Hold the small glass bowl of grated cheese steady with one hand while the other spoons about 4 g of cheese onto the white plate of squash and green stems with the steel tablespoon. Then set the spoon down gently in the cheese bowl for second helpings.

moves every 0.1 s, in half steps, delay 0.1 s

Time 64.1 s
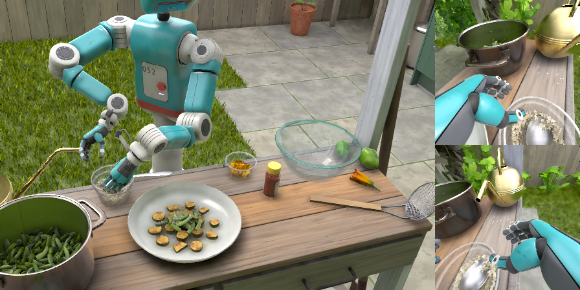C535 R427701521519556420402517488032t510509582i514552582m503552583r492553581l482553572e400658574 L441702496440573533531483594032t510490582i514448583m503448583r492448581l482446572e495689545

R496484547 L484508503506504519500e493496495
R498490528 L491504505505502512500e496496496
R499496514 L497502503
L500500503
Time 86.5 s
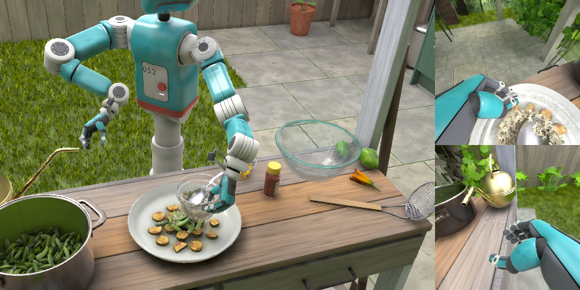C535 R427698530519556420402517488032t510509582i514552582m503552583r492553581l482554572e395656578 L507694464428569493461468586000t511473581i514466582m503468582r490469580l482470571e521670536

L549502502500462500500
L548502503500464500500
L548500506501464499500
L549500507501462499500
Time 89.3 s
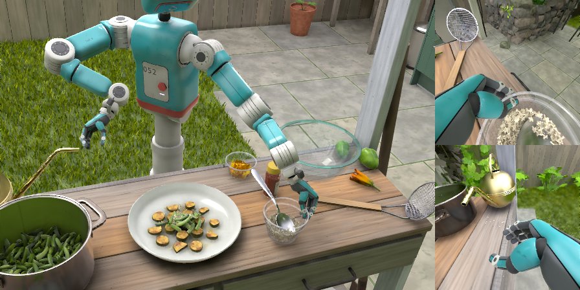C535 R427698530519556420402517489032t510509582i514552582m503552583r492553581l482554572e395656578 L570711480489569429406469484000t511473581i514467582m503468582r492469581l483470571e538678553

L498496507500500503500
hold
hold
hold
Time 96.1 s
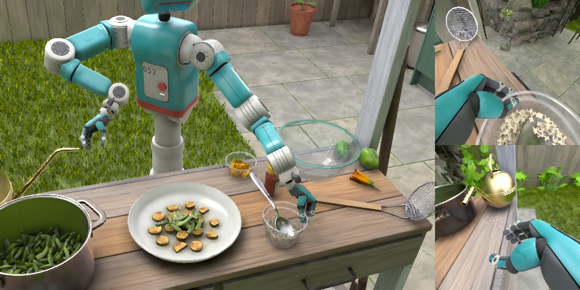C535 R427698530519556420402517489032t510509582i514552582m503552583r492553581l482554572e395656578 L570714480492569428405472484000t511473581i514467582m503469582r492470580l483470571e537680553

hold
hold
hold
Lt504467475m501513491r502508495
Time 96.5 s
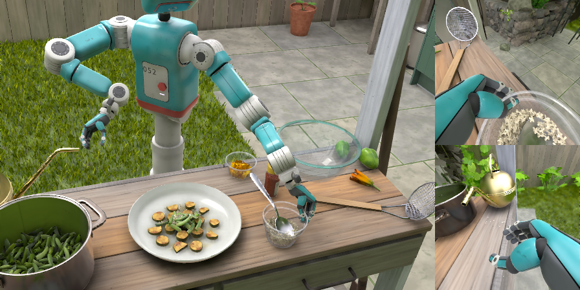C535 R427698530519556420402517489032t510509582i514552582m503552583r492553581l482554572e395656578 L570714480492569428405472484000t511473581i514467582m503469582r492470580l483470571e537680553

hold
hold
hold
hold
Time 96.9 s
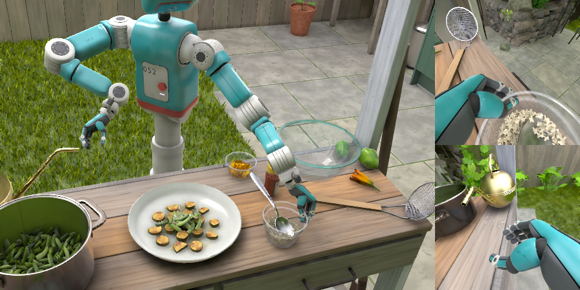C535 R427698530519556420402517489032t510509582i514552582m503552583r492553581l482554572e395656578 L570714480492569428405472484000t511473581i514467582m503469582r492470580l483470571e537680553

hold
Rt500491500i500509500m500510500r500509500l501506499 Lt501477487i498514492m501508495r501505497
Rt500483500i500517500m500518500r500516500l500513496 Lt500496498i500503499m500501499r500501500
L497498505t500502500i500498500m500498500r500498500l500498500
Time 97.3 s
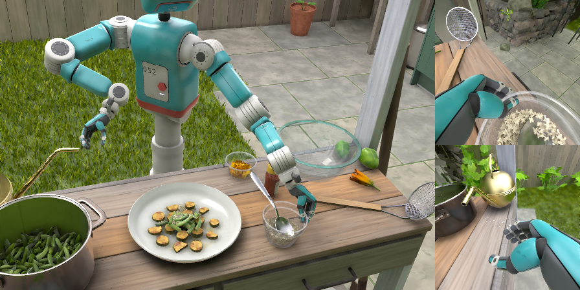C535 R427698530519556420402517489040t510506582i514556583m503556583r492557581l482557572e395656578 L570714480492569428405472484000t511474581i514466582m502469582r491470580l483470571e537680553

Rt500490499r500509499 L497498505500500500500t500503500i500496500m500496500r501496500l500497500
Rr500504499 Lt500507500i500492500m500490500r501491499l499492500
Lt499521500i500479500m500477500r499478500l499480502
L500498506t499533499i500471500m500470500r499471501l498468499
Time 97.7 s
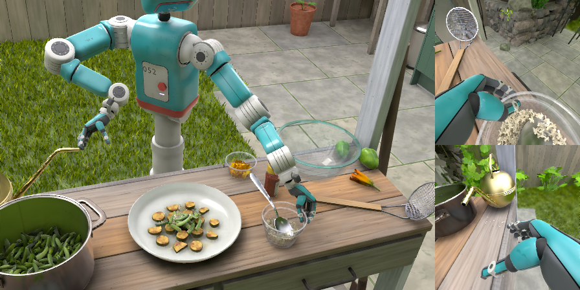C535 R427698530519556420402517489063t510493581i514569582m503569583r492569580l482567568e395656578 L570714480492569428405472484007t511479581i515461582m502462582r491464580l483465571e537680553

Lt499527499i499475500m500475501r500474501
Lt499515499m500482500r501484500
Li500493499r501489499l501491496
Li500497499
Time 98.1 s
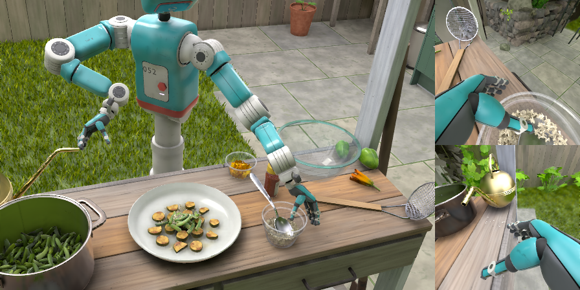C535 R427698530519556420402517488063t510492581i514569582m503569583r492570580l482567568e395656578 L570714480492569428405472484063t510508581i514433583m502432583r491435581l481436570e537680553

hold
hold
hold
hold
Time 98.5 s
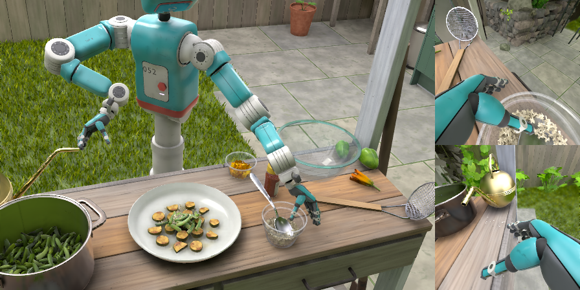C535 R427698530519556420402517489063t510492581i514569582m503569583r492570580l482567568e395656578 L570714480492569428405472484063t510508581i514432582m502430583r491430580l482431568e537680553

hold
L498496504
L498492504
L498484504
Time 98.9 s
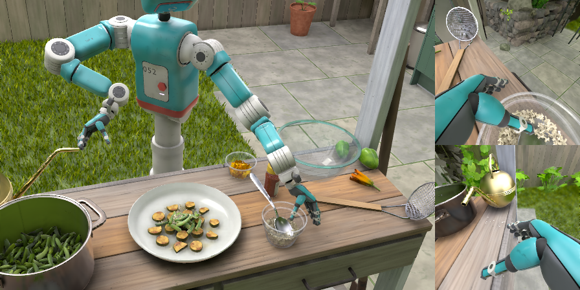C535 R427698530519556420402517489063t510492581i514569582m503569583r492570580l482567568e395656578 L570714480492569428405472484063t510508581i514432583m502430583r491430580l482431568e537680553

L497472505
L497458505
L498448507
L499438511
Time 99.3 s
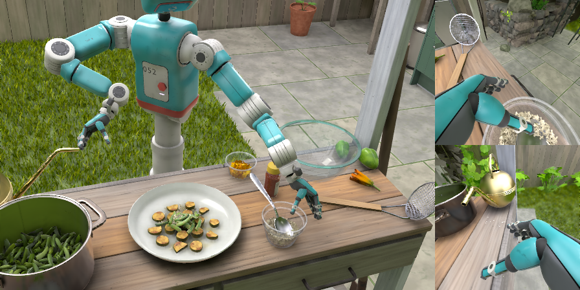C535 R427698530519556420402517489063t510492581i514569582m503569583r492570580l482567568e395656578 L570707480492569428405472484063t510508581i514432583m502430583r491430580l482431568e538679554

L501430523
L502426533
L502426538
L502432536
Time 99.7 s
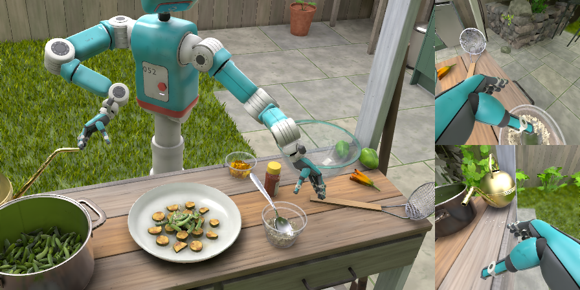C535 R427698530519556420402517488063t510492581i514569582m503569583r492570580l482567568e395656578 L570693484492569428405472484063t510508581i514432583m502430583r491430580l482431568e543676557

L500450527
L499470517
hold
L500496506
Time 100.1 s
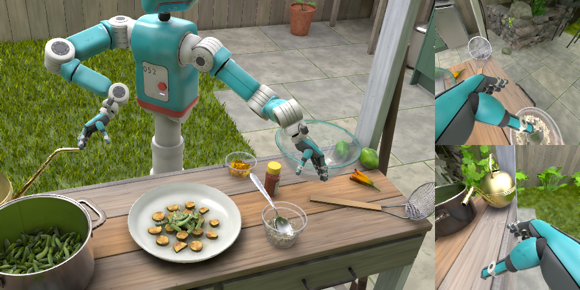C535 R427698530519556420402517489063t510492581i514569582m503569583r492570580l482567568e395656578 L571684489491569428405472484063t510508581i514432583m502430583r491430580l482431568e545675560

hold
hold
hold
hold
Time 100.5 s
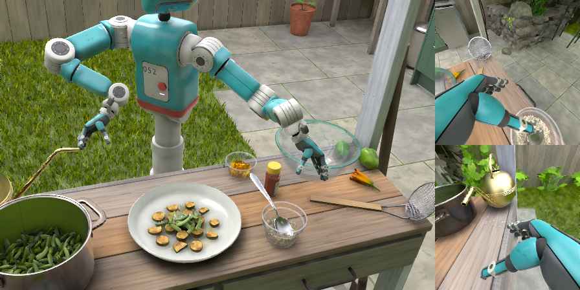C535 R427698530519556420402517488063t510492581i514569582m503569583r492570580l482567568e395656578 L571684489491569428405472484063t510508581i514432583m502430583r491430580l482431568e545675560

R498498504 L500500503
hold
hold
R497500503
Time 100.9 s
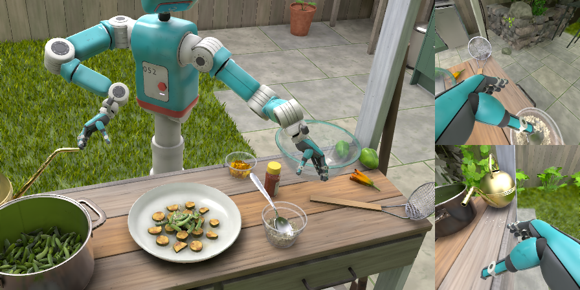C535 R427698530519556420402517489063t510492581i514569582m503569583r492570580l482567568e395656578 L571684489491569428405472484063t510508581i514432583m502430583r491430580l482431568e545675560

hold
hold
hold
hold
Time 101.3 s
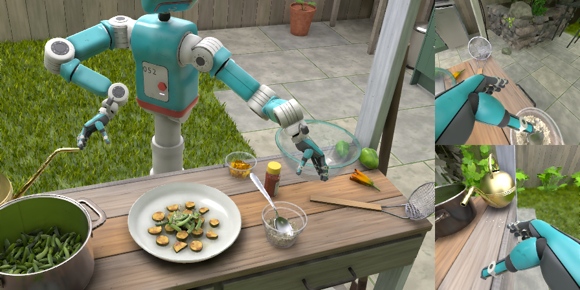C535 R426698530519556420402517488063t510492581i514569582m503569583r492570580l482567568e395656578 L571684489491569428405472484063t510508581i514432583m502430583r491430580l482431568e545675560

hold
hold
hold
hold
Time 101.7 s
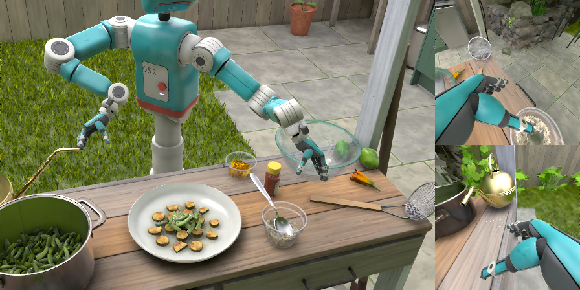C535 R426698530519556420402517489063t510492581i514569582m503569583r492570580l482567568e395656578 L571684489491569428405472484063t510508581i514432583m502430583r491430580l482431568e545675560

hold
hold
hold
hold
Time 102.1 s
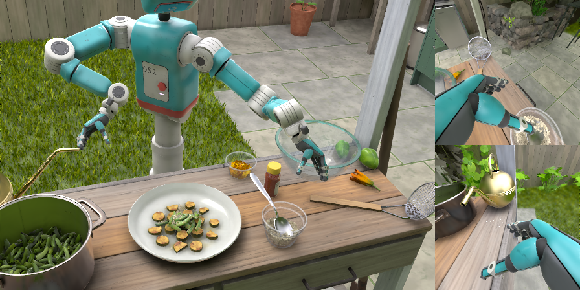C535 R426698530519556420402517489063t510492581i514569582m503569583r492570580l482567568e395656578 L571684489491569428405472484063t510508581i514432583m502430583r491430580l482431568e545675560

hold
hold
hold
hold
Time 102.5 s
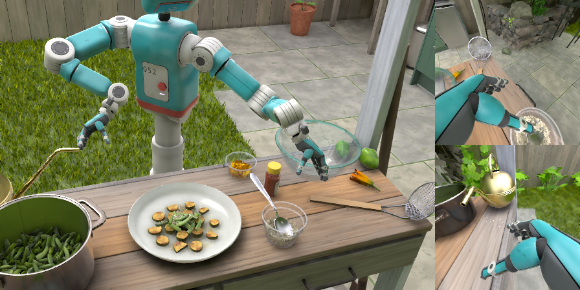C535 R426698530519556420402517489063t510492581i514569582m503569583r492570580l482567568e395656578 L571684489491569428405472484063t510508581i514432583m502430583r491430580l482431568e545675560

hold
hold
hold
hold
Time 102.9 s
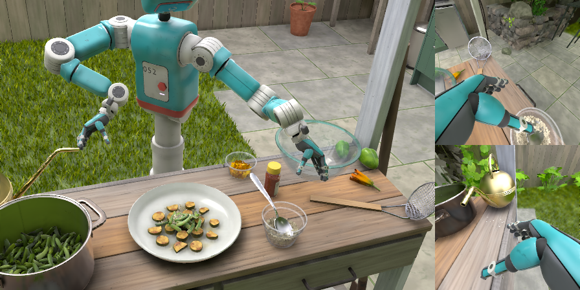C535 R426698530519556420402517489063t510492581i514569582m503569583r492570580l482567568e395656578 L571684489491569428405472484063t510508581i514432583m502430583r491430580l482431568e545675560

hold
hold
hold
hold
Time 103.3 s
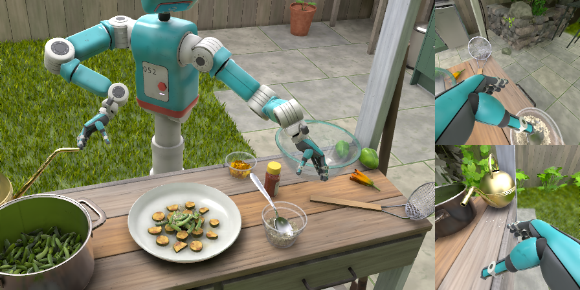C535 R426698530519556420402517489063t510492581i514569582m503569583r492570580l482567568e395656578 L571684489491569428405472484063t510508581i514432583m502430583r491430580l482431568e545675560

hold
hold
hold
hold
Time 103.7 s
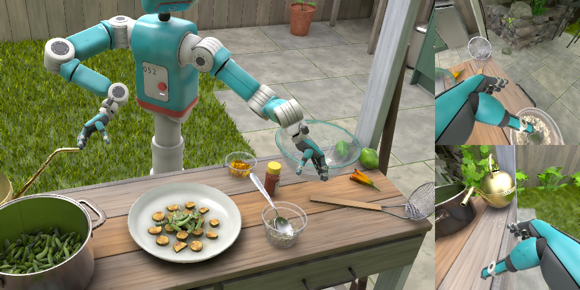C535 R426698530519556420402517489063t510492581i514569582m503569583r492570580l482567568e395656578 L571684489491569428405472484063t510508581i514432583m502430583r491430580l482431568e545675560

done
